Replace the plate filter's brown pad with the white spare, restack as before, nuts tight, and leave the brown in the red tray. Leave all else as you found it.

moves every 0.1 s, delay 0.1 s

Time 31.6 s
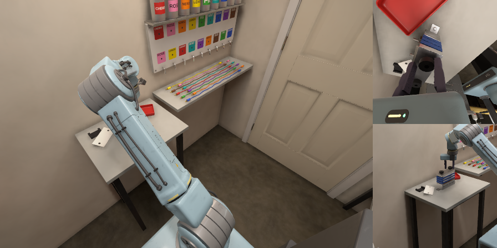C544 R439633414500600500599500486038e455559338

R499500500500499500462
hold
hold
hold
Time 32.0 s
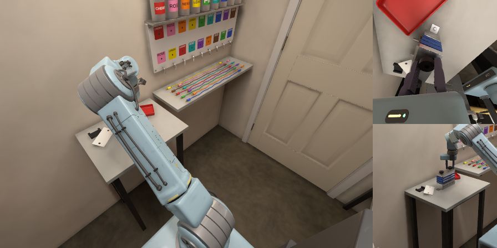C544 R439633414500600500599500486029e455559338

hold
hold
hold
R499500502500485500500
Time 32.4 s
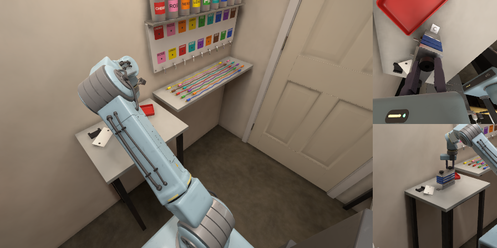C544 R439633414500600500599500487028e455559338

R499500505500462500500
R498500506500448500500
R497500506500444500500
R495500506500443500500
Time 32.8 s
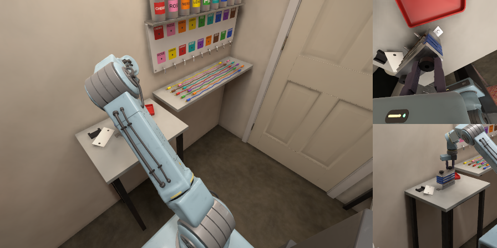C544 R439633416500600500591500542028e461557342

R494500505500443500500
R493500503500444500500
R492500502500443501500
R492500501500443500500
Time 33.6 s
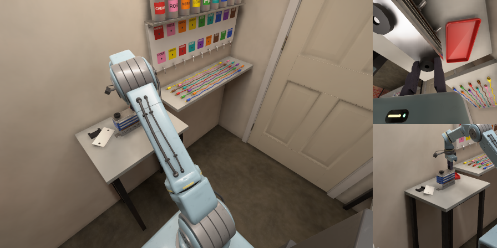C544 R434632418500600500446500584028e471557349

R495500494500444500500
R496500493499444500500
R498500492499444500500e515496506
R499500492500444500500
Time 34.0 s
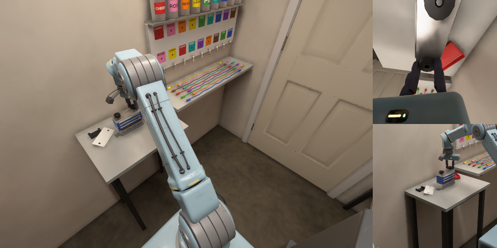C544 R432632416500600500401500514028e476555351

R501500492500444500500
R502500493499444500500
R504500493499443500500
R505500495500444500500
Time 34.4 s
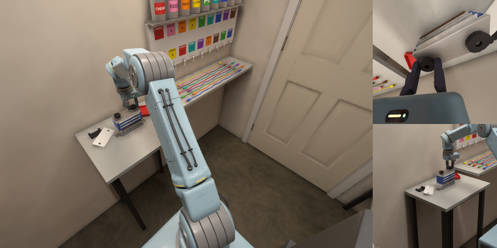C544 R433633413500600500424500435028e482554353

R506500496500446500500
R506500497500447500500
R506500498500447500500
R506500500500447500500
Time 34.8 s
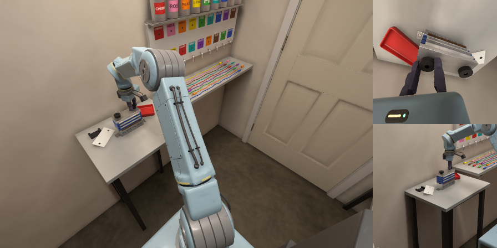C544 R435633411500600500496500400028e488553355

R506500501500448500500
R506500503500449500500e516506510
R505500504499450500500
R504500505499450500500
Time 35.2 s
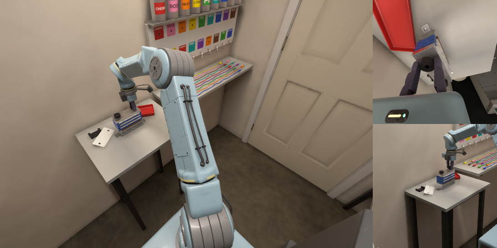C544 R438632412500600500569500427028e494555359

R503500505500451500500
R502500505500451501500
R501500506500452500500
R499500506500452500500e512515514
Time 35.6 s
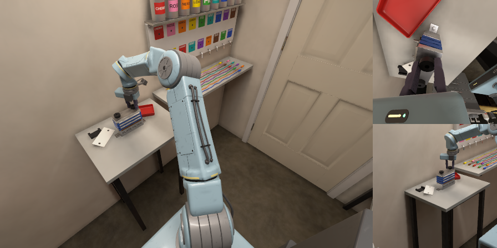C544 R439632415500600500600500493028e498558362

R499499505500460500500e516518517
R500496502499480500500e510510509
R500495500
R500497500
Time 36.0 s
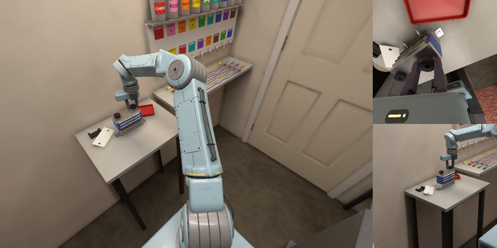C544 R439631416500600500592500538028e502563367

hold
hold
hold
R500492500
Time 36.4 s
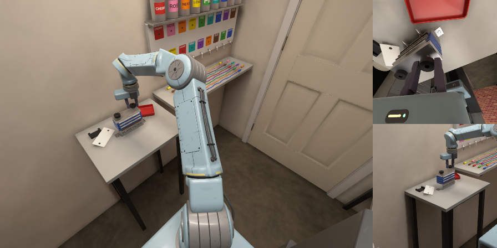C544 R439631416501600500593500538028e502563367

R501484500500503500500e503496497
R505487497500517500500e507494497
R510495496500532500500e507490493
R512502494500541500500e503485488
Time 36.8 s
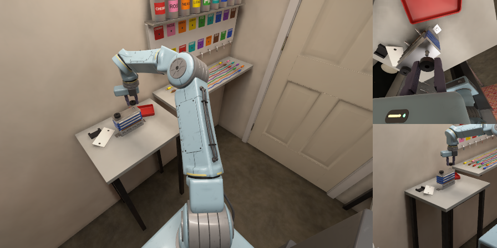C544 R441626415500600500599500513028e504560365

R513506494500545500500e503485488
R514508494500547500500
R515508493500548500500
R514509493501547500500
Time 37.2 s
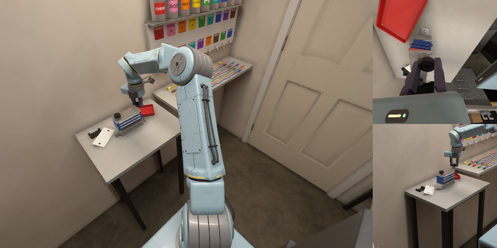C544 R447629413500600499584500446028e505554360

R515510494501548500500
R514514494500547500500
R514519494499548500500e501496496
R513530494499545500500e500501501
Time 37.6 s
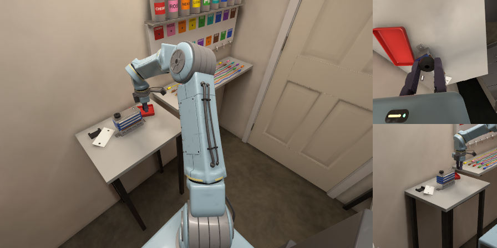C544 R454636410500600500527500404028e506550357

R513543494500542499500e497507506
R508546496500530499500e494512510
R504542498500516500500
R502531499
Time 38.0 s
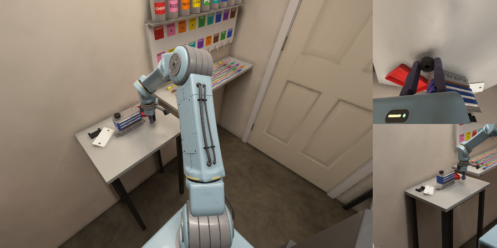C544 R458654408500600500481500402028e504555361

R501520499500501500500
R500509500
hold
hold
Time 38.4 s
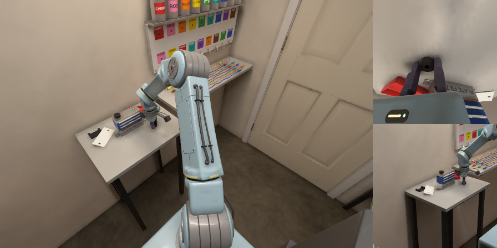C544 R458660408500600500480500402028e503558363

R500501500500500500510
hold
hold
hold
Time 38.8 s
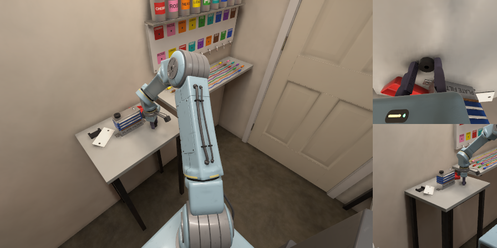C544 R458660408500600500480500402039e503558363

R499498500
R499492498
R498483497500503500500
R496472497500515500500
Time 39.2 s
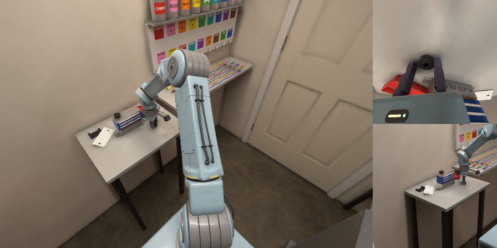C544 R458656407500600500478500402039e503555361

R492467498500529500500
R489471498500542500500
R488479497500550500500
R487484497500553500500e482492487
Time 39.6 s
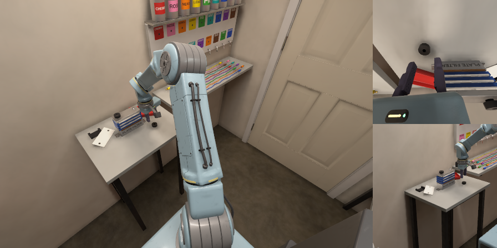C544 R453644406500600500428500431039e498549353

R486486497500554500500e482494489
R486489497499553500500e481496489
R486490497500553500500e480497489
R487490497500552499500
